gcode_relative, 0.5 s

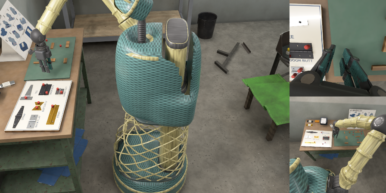R 663 -139 77, -1 1 -100, -19 -98 -1, 24. Base. Camera -41 1354 1208, 4 -74 -67, -100 -5 0

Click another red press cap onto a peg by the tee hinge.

G91 G1 X49.5 Y-132.0 Z0.2
